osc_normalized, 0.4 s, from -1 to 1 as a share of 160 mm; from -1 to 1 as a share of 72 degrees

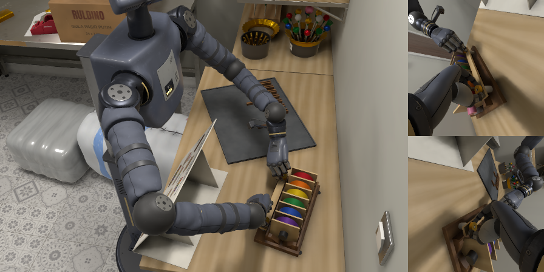R 477 -179 75, 40 19 -90, -44 90 0, 10, tips 15 28 124, 15 62 125, 6 44 71, -10 40 63, -21 39 57. L 500 21 74, 43 -5 -90, 11 99 0, 9, tips 16 -31 124, 15 -65 125, 7 -44 71, -10 -40 63, -21 -39 57. Base. Camera 569 -931 1170, -25 67 -69, 95 31 -4

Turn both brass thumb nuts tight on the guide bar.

[-0.005, 0.021, -0.002, 0.006, 0.005, -0.303, 1.00, -0.008, -0.053, 0.022, -0.007, 0.055, 0.028, 0.001, 0.001, -0.023, 0.001, -0.001, -0.023, -0.002, 0.007, -0.024, 0.006, 0.012, -0.004, 0.004, -0.004, -0.418, 1.00, 0.007, -0.056, -0.023, 0.013, 0.051, -0.025, 0.001, -0.001, -0.022, 0.001, 0.001, -0.016, -0.003, 0.000, -0.009, 0.000, 0.000, 0.000]
